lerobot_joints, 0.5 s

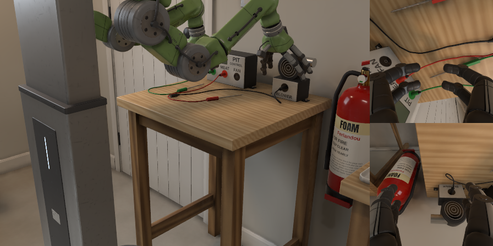R joints 6 -23 61 85 141 117 44, 538 -249 141, 47 -5 -88, 1 100 -6, 126, tips 18 -74 147, 18 74 147, -18 74 147, -18 -74 147. L joints -9 -14 63 62 42 -122 22, 538 120 75, 21 -4 -98, -84 50 -20, 39, tips 18 28 131, 18 -27 131, -18 -28 131, -18 28 131. Torso joints 756. Base. Camera -568 -978 454, 63 69 -36, 74 -68 -1
{"right_j1.pos": 6.5, "right_j2.pos": -23.4, "right_j3.pos": 61.1, "right_j4.pos": 85.3, "right_j5.pos": 141.0, "right_j6.pos": 116.6, "right_j7.pos": 44.0, "right_grip.pos": 100, "right_thumb_x.pos": 18.3, "right_thumb_y.pos": -74.0, "right_thumb_z.pos": 146.8, "right_index_x.pos": 18.4, "right_index_y.pos": 74.4, "right_index_z.pos": 146.7, "right_middle_x.pos": -18.4, "right_middle_y.pos": 74.0, "right_middle_z.pos": 146.6, "right_ring_x.pos": -18.4, "right_ring_y.pos": -74.1, "right_ring_z.pos": 146.8, "left_j1.pos": -9.5, "left_j2.pos": -13.8, "left_j3.pos": 63.1, "left_j4.pos": 61.7, "left_j5.pos": 42.3, "left_j6.pos": -121.9, "left_j7.pos": 21.6, "left_grip.pos": 31, "left_thumb_x.pos": 18.4, "left_thumb_y.pos": 27.7, "left_thumb_z.pos": 130.5, "left_index_x.pos": 18.4, "left_index_y.pos": -27.1, "left_index_z.pos": 130.9, "left_middle_x.pos": -18.4, "left_middle_y.pos": -27.8, "left_middle_z.pos": 131.0, "left_ring_x.pos": -18.4, "left_ring_y.pos": 27.8, "left_ring_z.pos": 131.1, "t1.pos": 756.1, "forward.pos": 0.0, "left.pos": 0.0, "turn_left.pos": 0.0}

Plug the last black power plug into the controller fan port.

{"right_j1.pos": 6.4, "right_j2.pos": -23.3, "right_j3.pos": 60.9, "right_j4.pos": 85.2, "right_j5.pos": 141.2, "right_j6.pos": 116.3, "right_j7.pos": 44.2, "right_grip.pos": 100, "right_thumb_x.pos": 18.4, "right_thumb_y.pos": -73.9, "right_thumb_z.pos": 146.9, "right_index_x.pos": 18.4, "right_index_y.pos": 74.3, "right_index_z.pos": 146.8, "right_middle_x.pos": -18.4, "right_middle_y.pos": 73.9, "right_middle_z.pos": 146.7, "right_ring_x.pos": -18.4, "right_ring_y.pos": -73.5, "right_ring_z.pos": 147.0, "left_j1.pos": -10.4, "left_j2.pos": -31.3, "left_j3.pos": 71.4, "left_j4.pos": 70.2, "left_j5.pos": 39.4, "left_j6.pos": -116.8, "left_j7.pos": 64.6, "left_grip.pos": 31, "left_thumb_x.pos": 18.4, "left_thumb_y.pos": 27.8, "left_thumb_z.pos": 130.5, "left_index_x.pos": 18.4, "left_index_y.pos": -27.2, "left_index_z.pos": 130.8, "left_middle_x.pos": -18.4, "left_middle_y.pos": -27.9, "left_middle_z.pos": 130.9, "left_ring_x.pos": -18.4, "left_ring_y.pos": 27.9, "left_ring_z.pos": 131.0, "t1.pos": 757.1, "forward.pos": 0.1, "left.pos": 0.0, "turn_left.pos": 0.0}
